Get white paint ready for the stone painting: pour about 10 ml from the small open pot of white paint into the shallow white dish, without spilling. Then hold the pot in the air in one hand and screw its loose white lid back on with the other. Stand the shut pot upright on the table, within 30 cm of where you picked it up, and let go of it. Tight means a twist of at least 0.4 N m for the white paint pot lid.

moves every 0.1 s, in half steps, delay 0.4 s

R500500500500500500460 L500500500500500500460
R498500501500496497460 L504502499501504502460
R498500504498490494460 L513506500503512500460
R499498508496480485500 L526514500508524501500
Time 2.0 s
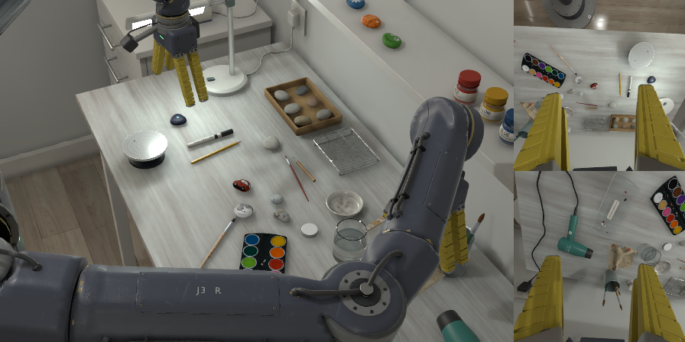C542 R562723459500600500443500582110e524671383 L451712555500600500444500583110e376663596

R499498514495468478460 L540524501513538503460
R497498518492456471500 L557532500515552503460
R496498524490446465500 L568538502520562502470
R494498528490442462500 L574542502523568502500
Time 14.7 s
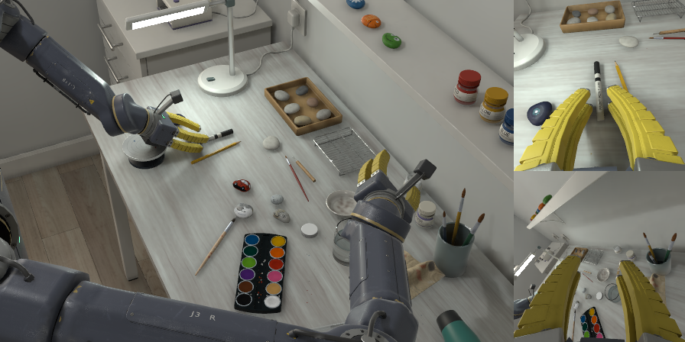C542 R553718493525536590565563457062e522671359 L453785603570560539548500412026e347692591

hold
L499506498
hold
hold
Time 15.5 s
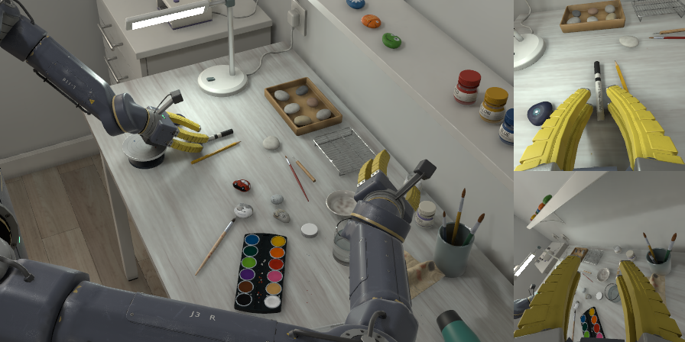C542 R553718493525536590565563457062e522671359 L453785603570560539548500412025e347692591

hold
hold
L497506500498500501490
L497506500498500501492
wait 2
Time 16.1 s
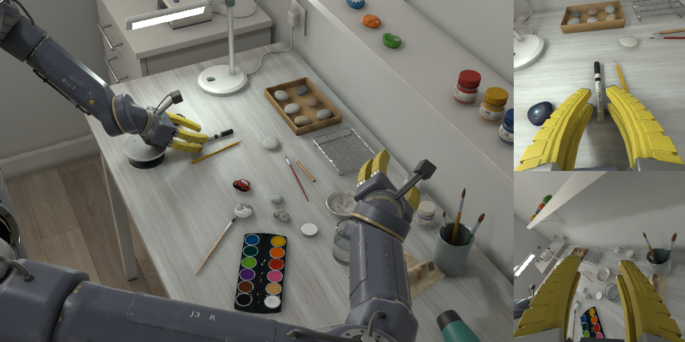C542 R553718493525536590565563457062e522671359 L453785603570560539548500412020e347692591

hold
L499506498500500500495
hold
hold
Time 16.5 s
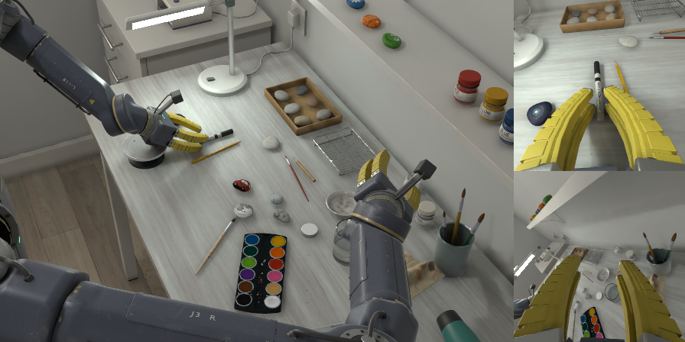C542 R553718493526536590565563457062e522671359 L453785603570560539548500412017e347692591

L499506498498500501497
hold
hold
L502498499
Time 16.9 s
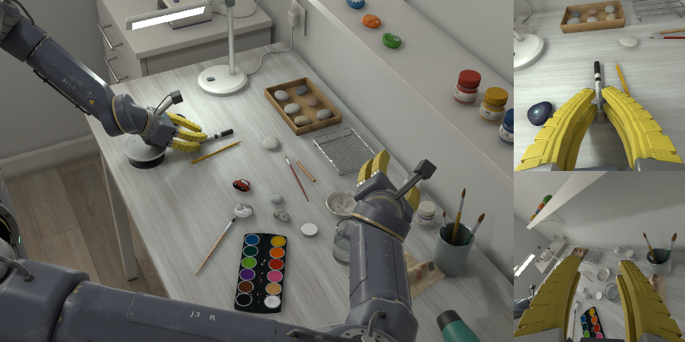C542 R553718493525536590565563457062e522671359 L453785603570560539548500412009e347692591

L504488499
L510474500
L514464499
L513466500
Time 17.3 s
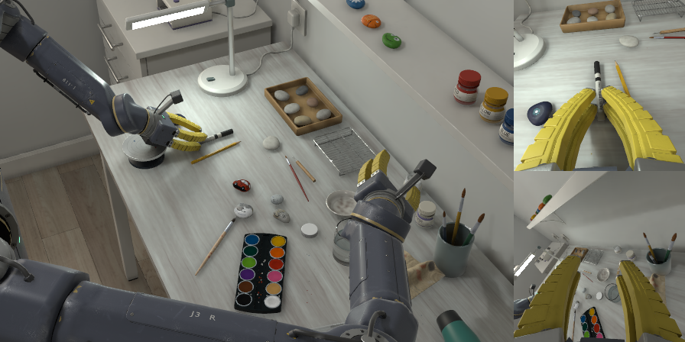C542 R553718493525536590565563457062e522671359 L453785603570560539548500412008e347692591

L509474498
L504486499
hold
hold
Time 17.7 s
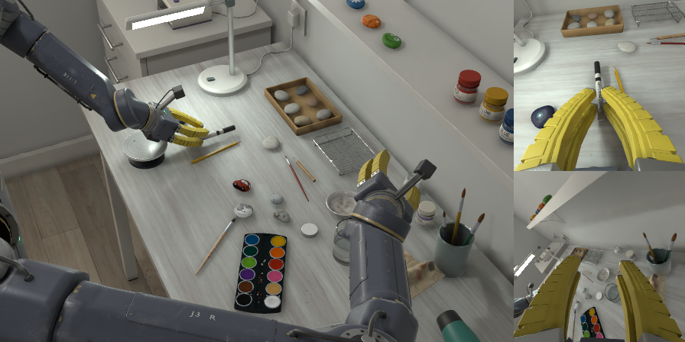C542 R553718493526536590565563457062e522671359 L454780603570560539548500412007e347690592

L510494500506504501500
L522486498510510502500e517492505
L540476496518518506500
L557466495526526510500
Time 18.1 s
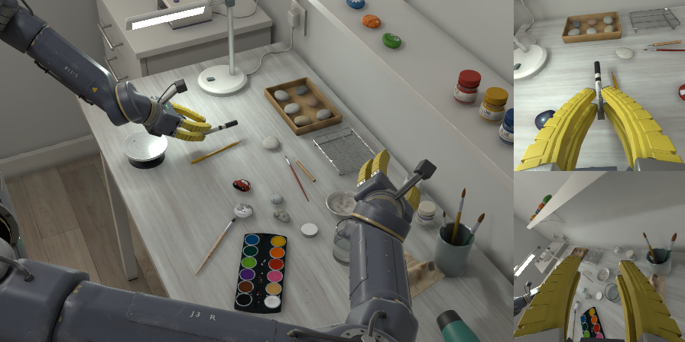C542 R553718493525536590565563457062e522671359 L455777602570560538548500412007e347688592

L575458491533532512500
L585454491538538513500
L594458486540540514500
L598468485540540514500
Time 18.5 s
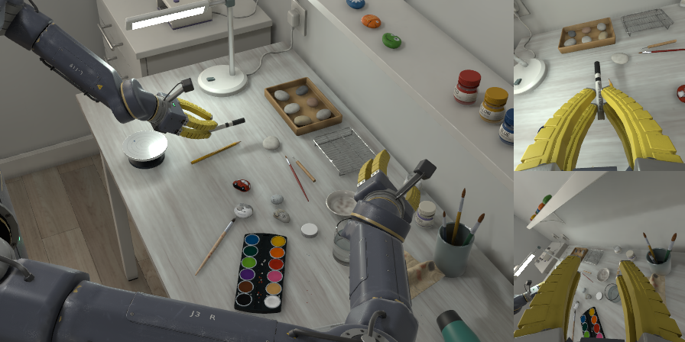C542 R553718493526536590565563457062e522671359 L461773602572559538540510409007e350687593

L606478481540540514500
L609488479540540514500
L612492476541538513500
L614496475540538514500
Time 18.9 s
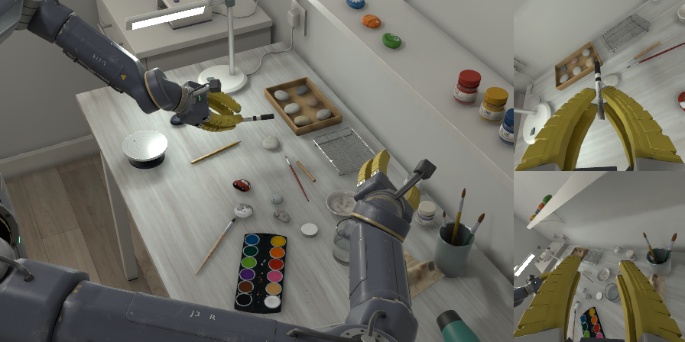C542 R553718493526536590565563457062e522671359 L479765599576556533513537408007e362684594

L612496473541540516500
L614496475541540516500
L612496476540538514500
L612496476540538514500
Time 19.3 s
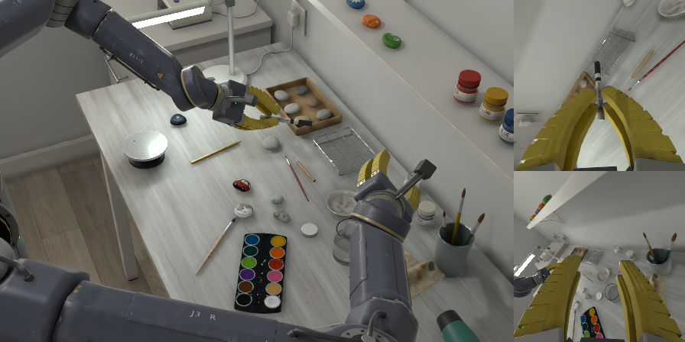C542 R553718493526536590565563457062e522671359 L499763596579555528487559421007e382681593

L612496476540538514500
L611498475537536514500
L601502475533532512500
L590508474526526510500
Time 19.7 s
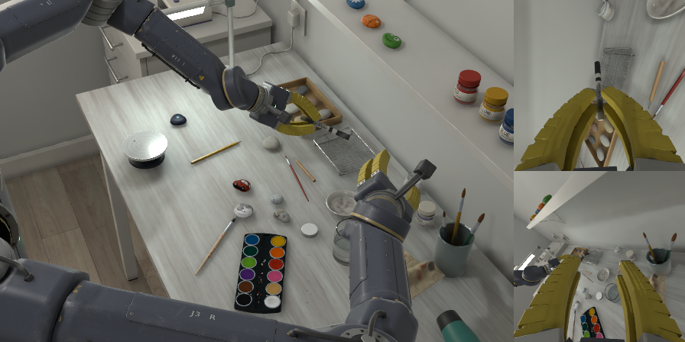C542 R553718493526536590565563457062e522671359 L522762591580556522461576448007e407676586

L572520475518516506500
L560528475510508502500
L546530478504502502500
L536528481
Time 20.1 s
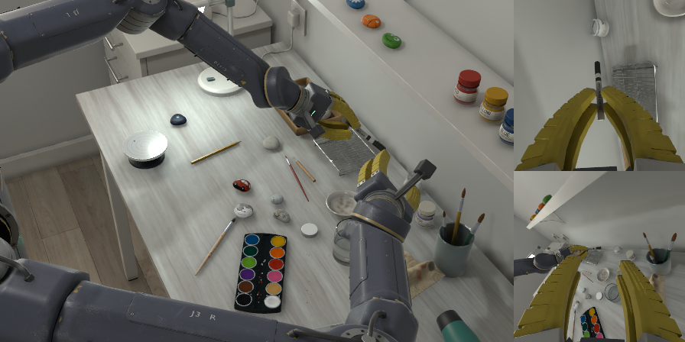C542 R553718493526536590565563457062e522671359 L545762586580558516444581482007e431673572

L524520486
L514516491
L506506498
hold
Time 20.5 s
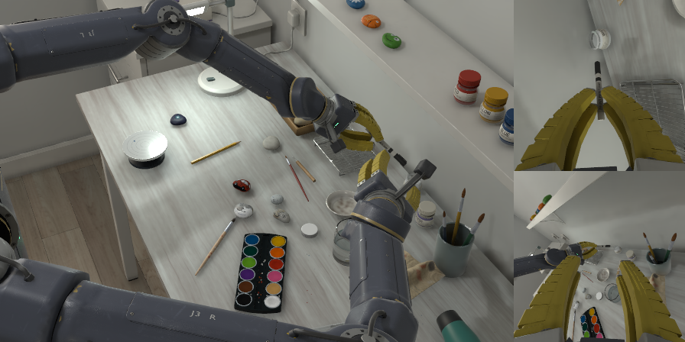C542 R553718493526536590565563457062e522671359 L559766581579560514440580494007e443680558

hold
L505504496
L511508491
L519514485
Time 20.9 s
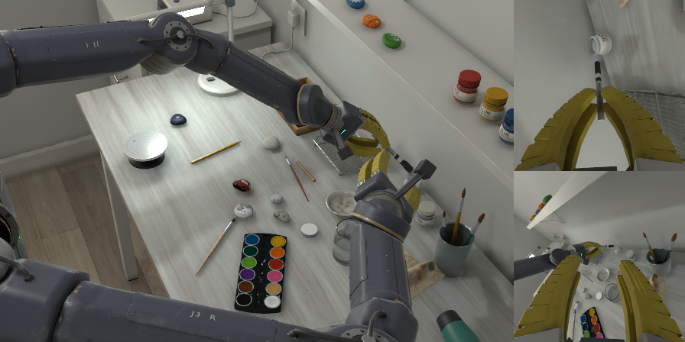C542 R553718493525536590565563457062e522671359 L562770578579560515440580494007e447685553

L523514484
L522516482
L517514483
L510508487502502499500
L500504490502506499500
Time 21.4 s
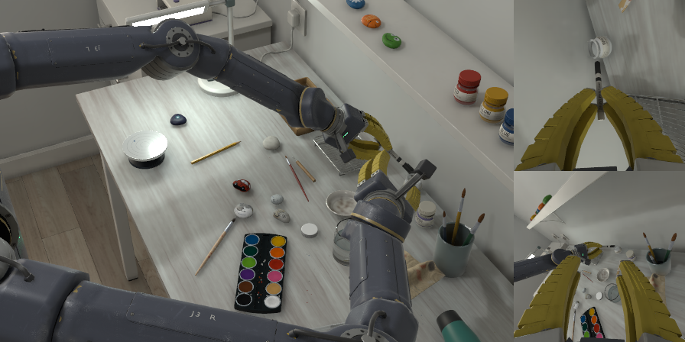C542 R553718493526536590565563457062e522671359 L564771577579560515440580494007e448688550

L492500491500508500500
L491500489500510500500
L494498489500510500500
L492500491500508500500
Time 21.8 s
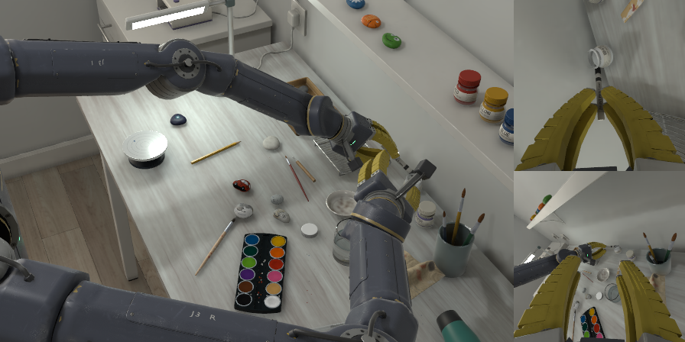C542 R553718493526536590565563457062e522671359 L568774573579560514440580494007e451693543

hold
hold
L502500499
hold
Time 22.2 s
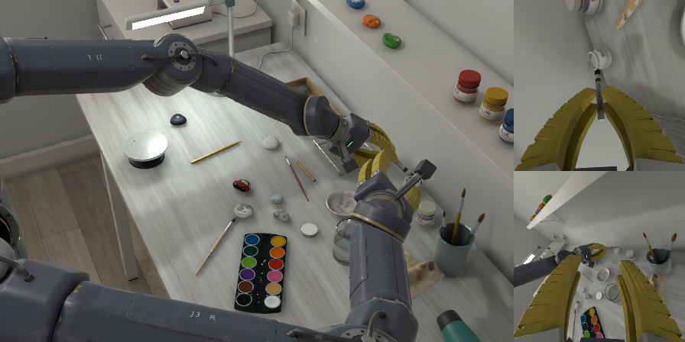C542 R553718493525536590565563457062e522671359 L567774571580560510440580498007e449693546

L502500499497500500500
L503502497494498499500
L505504496489494499500
L508506494484492500500
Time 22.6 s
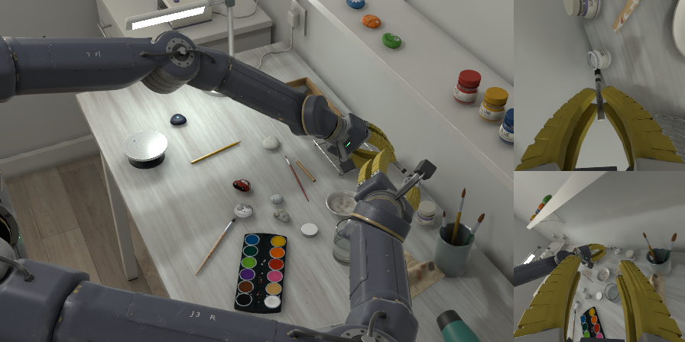C542 R553718493526536590565563457062e522671359 L566774571580560508440580499007e448693548

L508506494483492498500
L500504490489502499500
L491502489494512499500
L484498487497518500500e477508526
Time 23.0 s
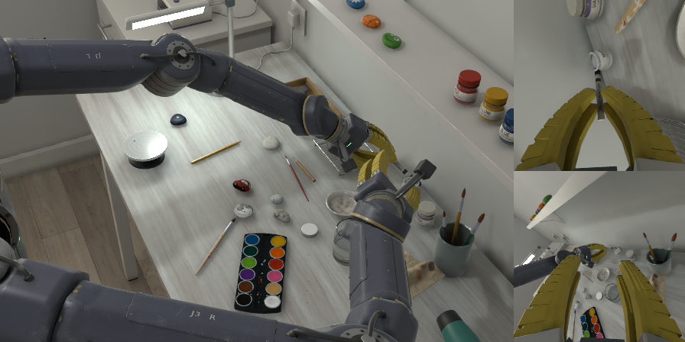C542 R553718493525536590565563457062e522671359 L567774570580560507441580495007e448694547

L482498487498520501500e472508533
L477498490500514500500e473500537
L476498496500508500500
L475498497499504498500
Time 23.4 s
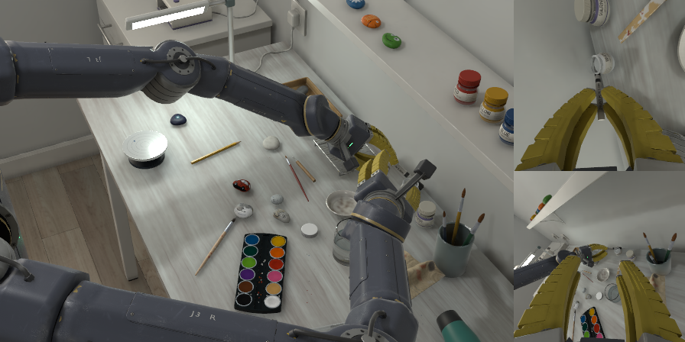C542 R553718493525536590565563457062e522671359 L567775569580560503441580488007e448696546

L477496500500504500504
L479498499
L486498499
hold
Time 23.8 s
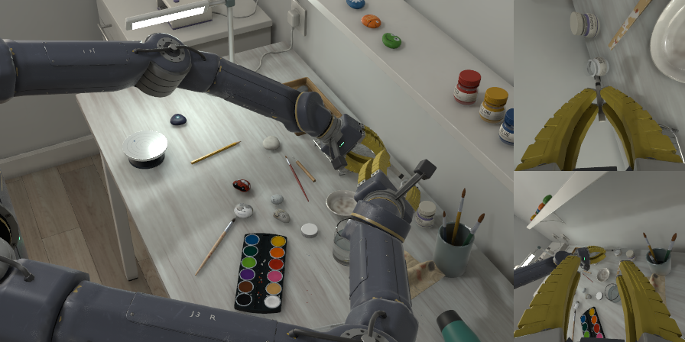C542 R553718493525536590565563457062e522671359 L563775566580560494440580494004e442696553

hold
hold
L500498497494496499509
L501496494487490497500
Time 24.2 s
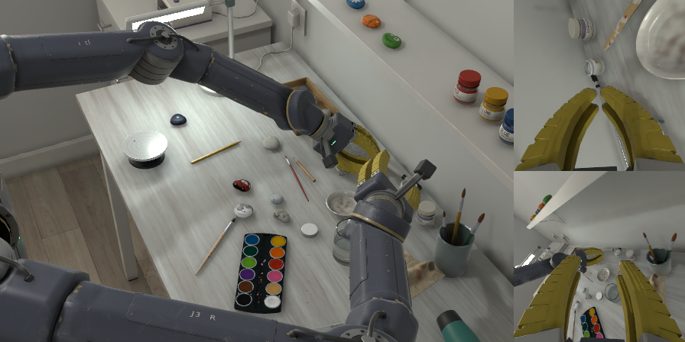C542 R553718493525536590565563457062e522671359 L558774566580560492440580495006e439694559

L502492490477480493500
L503492485467472491500
L506490482460468489500
L505488481459466487500
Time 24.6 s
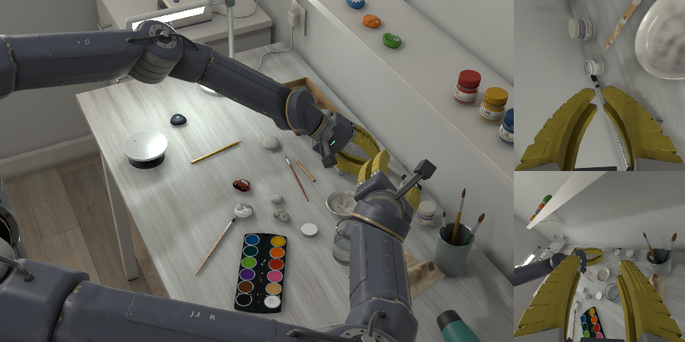C542 R553718493525536590565563457062e522671359 L558774566580560492440580494016e438693559

L505486483459464487500
L503488482459464487534
L508490481459466487500
L508492481457466488500
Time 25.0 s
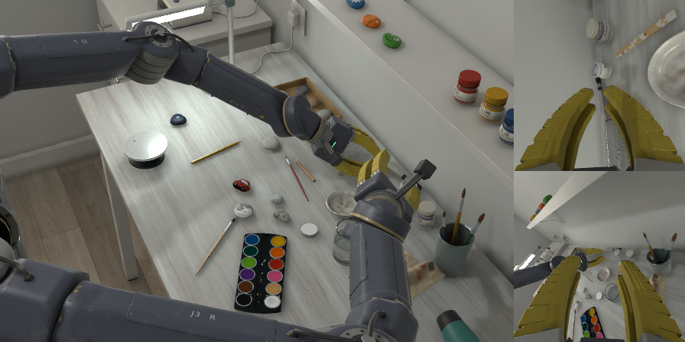C542 R553718493525536590565563457062e522671359 L559772563584554495448579466016e435696561

L509494482457466488500
L512498483459464487500
L514502486459464487500
L514502486459464487500e492568455
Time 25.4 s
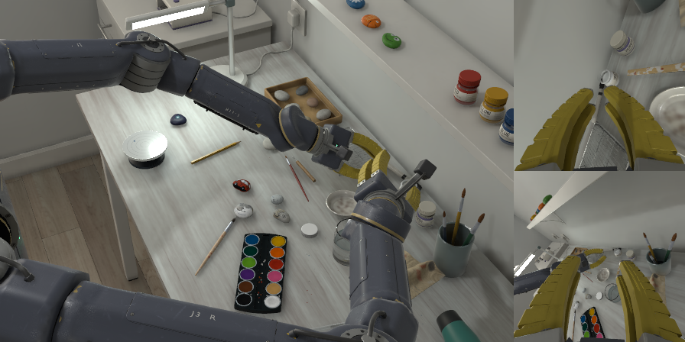C542 R553718493525536590565563457062e522671359 L560770560589546502467567433016e431702561

L514502489459464487500e495564450
L514504486459466487500
L514504486462466487500
L511504488464468488500
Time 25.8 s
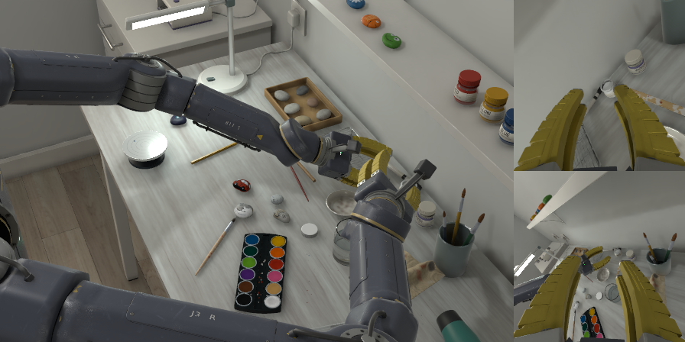C542 R553718493525536590565563457062e522671359 L562769556591540512492544411051e429712557

L510502490472476491500
L508500494482484494500
L505500496492492496500
hold
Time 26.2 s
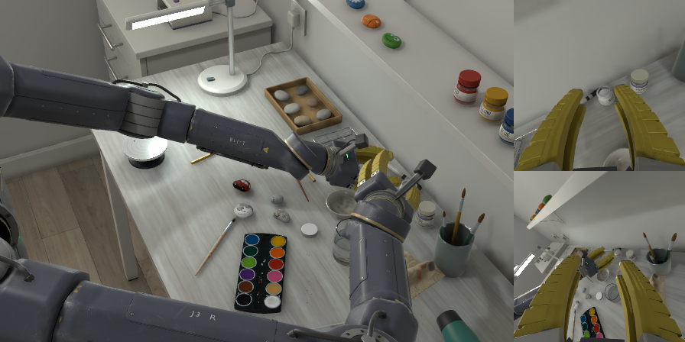C542 R553718493525536590565563457062e522671359 L565770554590538523518516403051e429723546

hold
L499500498500500500500
hold
hold
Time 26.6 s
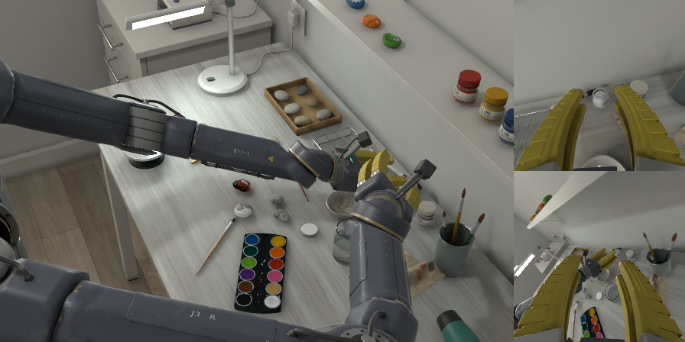C542 R553718493525536590565563457062e522671359 L567770552588538528530500405051e431727540

L507504505500500500491
L515506506
L528510509
L537514511
